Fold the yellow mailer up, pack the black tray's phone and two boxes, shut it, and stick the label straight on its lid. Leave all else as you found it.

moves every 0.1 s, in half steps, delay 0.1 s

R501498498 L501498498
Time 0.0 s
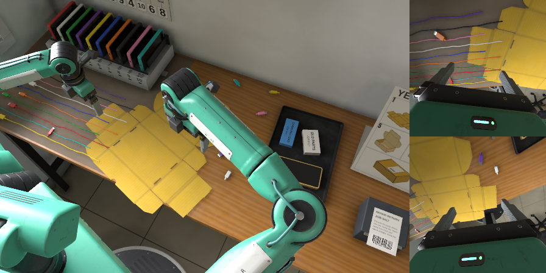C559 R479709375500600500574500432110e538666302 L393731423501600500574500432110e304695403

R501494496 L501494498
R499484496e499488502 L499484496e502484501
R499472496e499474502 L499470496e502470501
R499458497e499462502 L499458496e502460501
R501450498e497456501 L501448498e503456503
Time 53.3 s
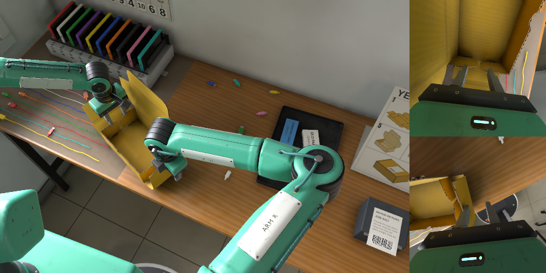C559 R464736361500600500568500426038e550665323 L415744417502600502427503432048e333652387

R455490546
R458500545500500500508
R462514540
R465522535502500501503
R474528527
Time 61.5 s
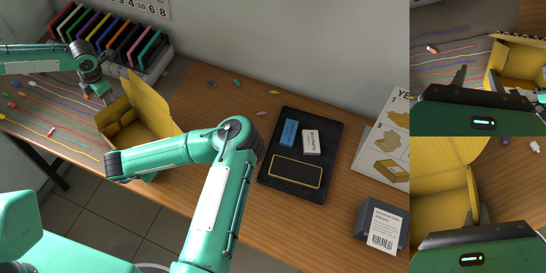C559 R453758377542581540568500427010e512669345 L407733425500600500569500428052e329645385

L541514457
L536522461500500500503
L529526469
L522528478
L514528488506500494500
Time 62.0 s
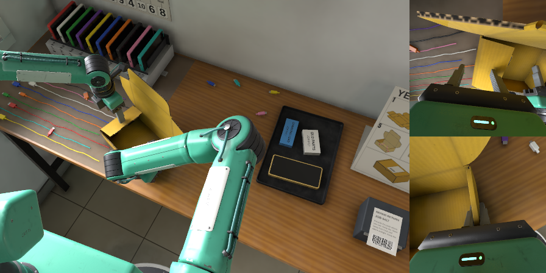C559 R453758377543581539568500427010e512669345 L416738415500600500569500428062e335646387

L511530493513500485492e490512499
L512532495519500479500
L511532497525500475492
L511532499526500473500e461536491
L508528502526500473490e449556488
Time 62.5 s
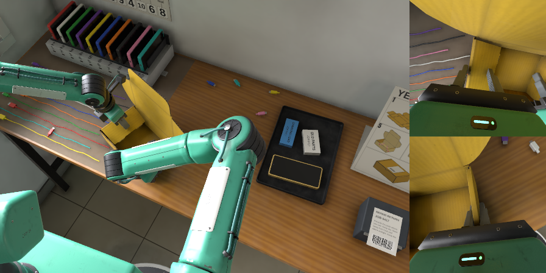C559 R453758377543581540568500427010e512669345 L419746414516597516570500428046e331649386

L506524506526500473500
L505526504525500475490
L503522505522500478487
L503518503517502480490
L503514505511500485490
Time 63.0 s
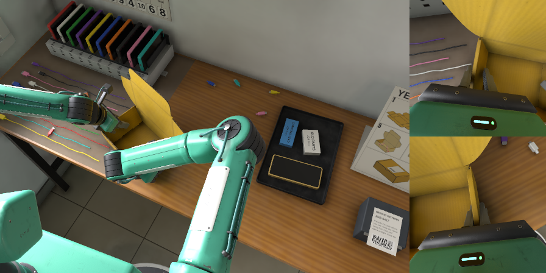C559 R454758377543581539568500426009e512669345 L419751417537585537570501428024e318661382

L501508504510500489490
L499502502506500494481
L498500499
L501498498
L503496499
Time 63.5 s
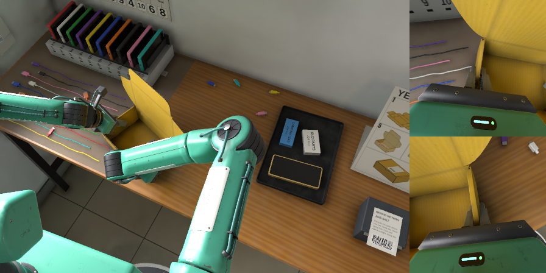C559 R454758377543581539568500427009e512669345 L418752419543580541569499428011e314665379

hold
hold
hold
hold
hold
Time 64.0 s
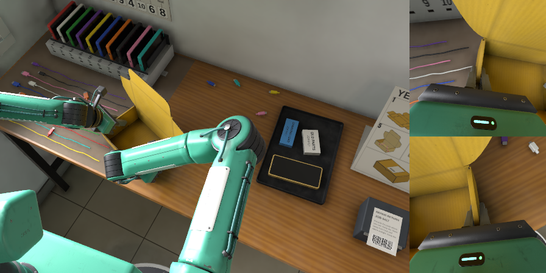C559 R454758377543581540568500427009e512669345 L418751419543580541569500428009e313665379

L503500497502498501508
L503506497
L505516497
L503530497501500498505
L503542497e513522506
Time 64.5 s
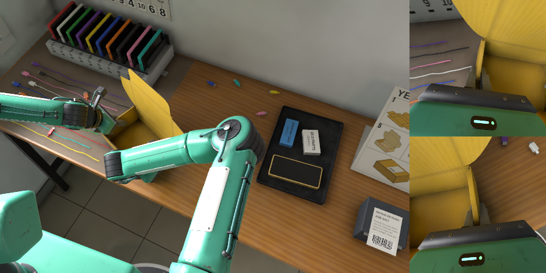C559 R454758377543581540568500427009e512669345 L418752419543580542569500428010e313666379

L503550497499498502500
L504548495497498503508
L504544495497498501506
L505538497
L505536497503500497507
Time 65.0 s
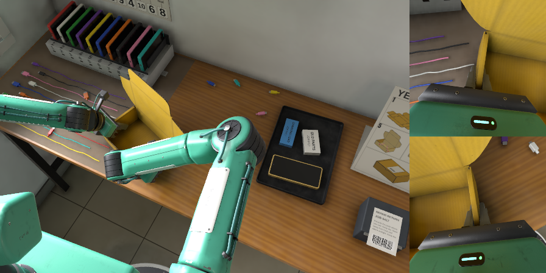C559 R454758377543581540568500427009e512669345 L418757419542581540569500428010e315668380

L507534498503498497506
hold
hold
hold
hold
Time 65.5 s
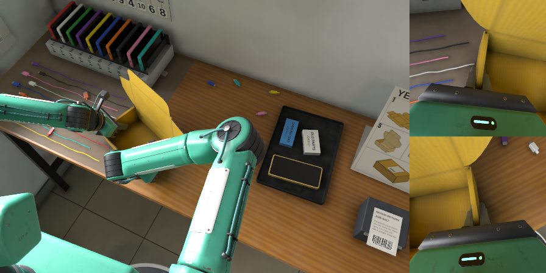C559 R454758377543581540568500427009e512669345 L418757419541582540569500428010e316667381

hold
R504494499503498497510 L507526498506498496510
R501476496500496500515 L507516498
R492444487494498506500 L505502497504498495500
R482420471487500515500 L502486494503498497503
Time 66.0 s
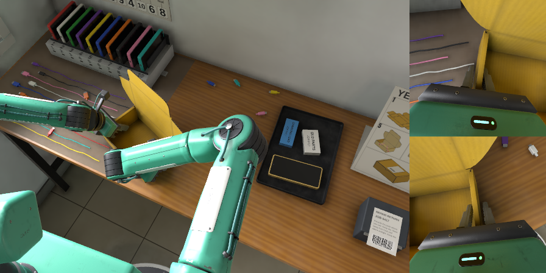C559 R453755377541582539569500428024e513667345 L418757418541582539569499428020e316667380

R487416456486504518500 L496470492502498501500
R500424443486508518510 L490456491501498504500
R527440429490516518500 L485450487496500507500
R556460419493524515508 L484450484493500508500e493450496
R573472417496528513500 L482450484490502511500e499452496
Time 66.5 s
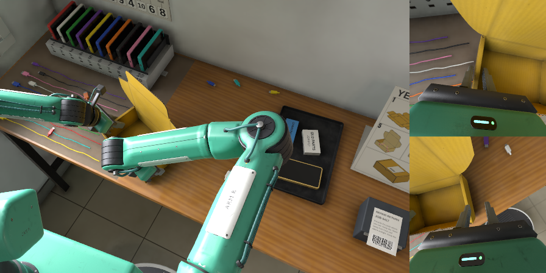C559 R455736363530592527563502422042e525657340 L415748416538585537569500428023e313662379

R580478417496530511508 L482450486489506513503e498454493
R586484436496530511500 L478454491492512512500e491460489
R590486462496530511508 L477452499492516512500e489466490
R599494492496530511500 L475456506492524512500e490472491
R606504516496530511508 L477458513494530511500e489474488
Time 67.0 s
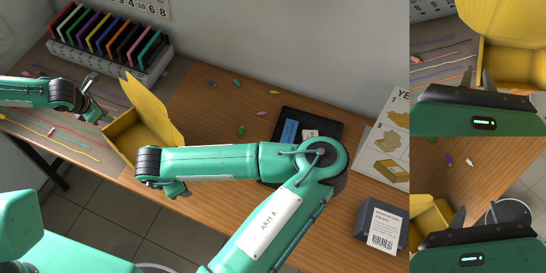C559 R480731348524596516537506407058e555655318 L409734414532592525559501419026e309649375

R610506530498530512500 L477458520497536510500
R611504534498530512508 L474458521497540510504
R608502535498530512500 L474460523497542510500
R606504535498530512508 L473462525497542510505
R606504535497530510500 L472460527497542510500
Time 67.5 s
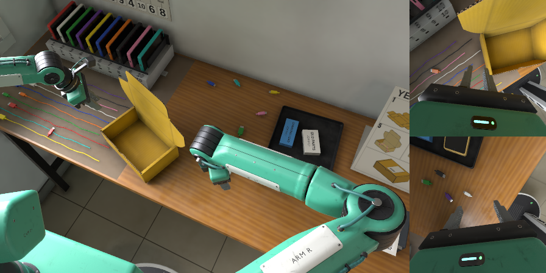C559 R506732357517598508512506401082e569658298 L403724420530595512530502405026e306646373

R609504533497530510509e522504452 L472460527497542510507e509490505
R608504535498530512500e517504459 L470460526497544510500e516488509
R608504535498530512508e512506470 L471460524497544510500
R606504535498528512500 L471462524497542510500
R605504534499528510506 L470460526497542510503e525488514
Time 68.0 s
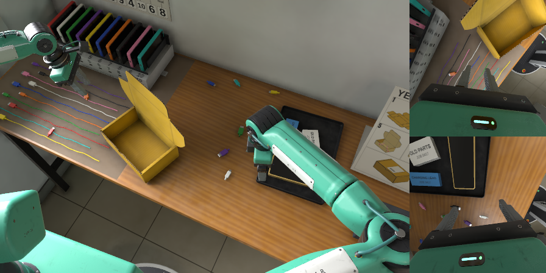C559 R536733367507600502483503402099e575660285 L395714427524597498490500400033e308645373

R599512524499526508500 L470458526497542510500
R589524510499522508500 L471462524499540510500
R569534495501514504500 L474468521499534510500
R545536485500506500500 L480472517498526508500
R521524486500502500500 L489484507499514504500
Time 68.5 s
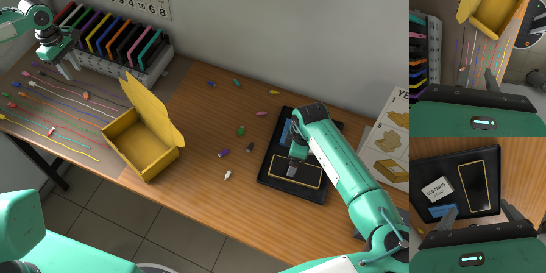C559 R559739371500600500464500407105e576663281 L388704434513598489456495410036e313642376

hold
hold
L498500499500500500500
hold
hold
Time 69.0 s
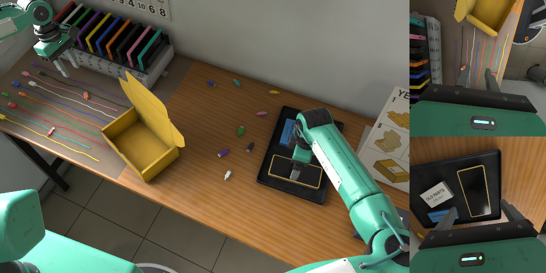C559 R561742370500600500464500407105e577665279 L387703435512598487453494412036e314641376

hold
hold
hold
R499498497 L497498497
L495498496
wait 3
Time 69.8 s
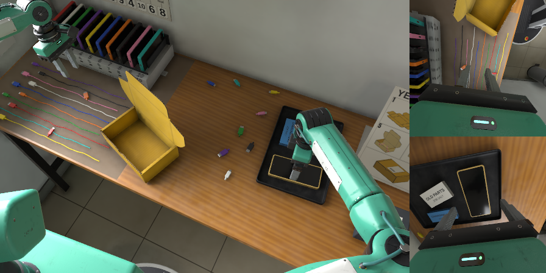C559 R561742370500600500464500407105e577665279 L386703435512599487453494412036e313641376

R503522499500498500497
R504548499500496500500
R504566499502496501500
R504568499
R503554497501498498500
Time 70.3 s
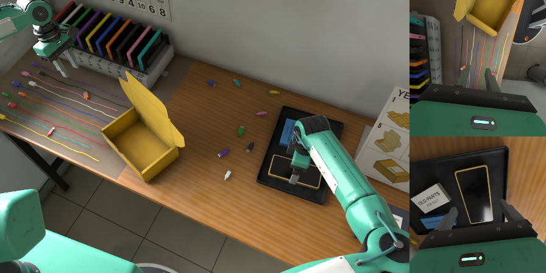C559 R561752370500600500466500406102e576668281 L386703435512599487453494412036e313641376

R499534497
R499514497500500500497
hold
hold
R498498499502500501467
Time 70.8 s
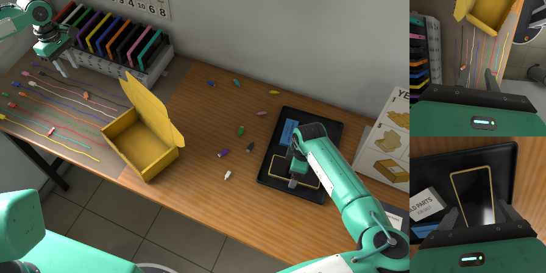C559 R562759370500600500467500406099e576672282 L386703435512599487453494412036e313641376

hold
hold
hold
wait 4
R501474498
R501446498
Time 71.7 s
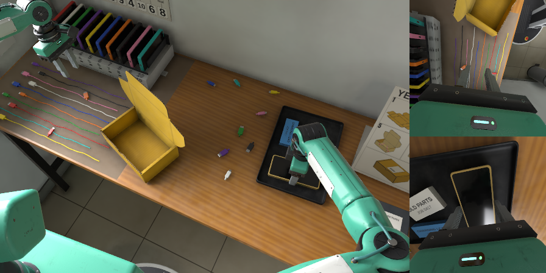C559 R562759370500600500467500406077e576672282 L386703435512599487453494412036e313641376

R498412499e504464495
R493390496e504456493
R475396492500502500500e502462494
R448418485500504500500
R416452475500508500500
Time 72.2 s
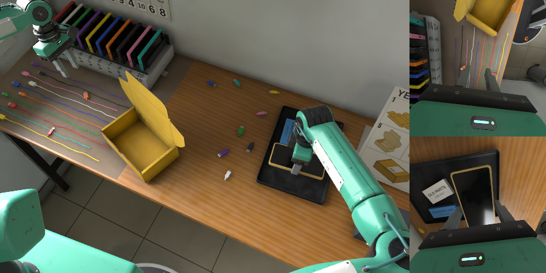C559 R558736369500600501466501406077e577663278 L386703435512599487453494412036e313641376

R388478468500510500500
R375492463498510499500
R371494464500510500500e490494530
R369496464500512500500e487492540
R369496464499512502500e481496551
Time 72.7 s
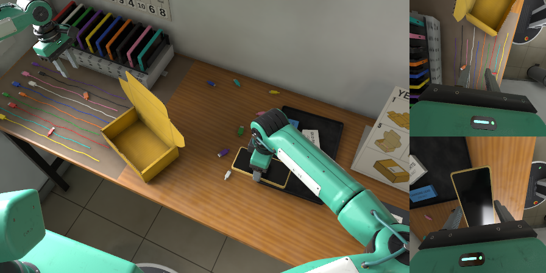C559 R524731359501600501456501410077e576660282 L386703435512598487453494412036e313641376

R369496464499510502500e476496560
R371498462500510500500
R371496462500512500500
R371498464499512502500
R373496471499510502500
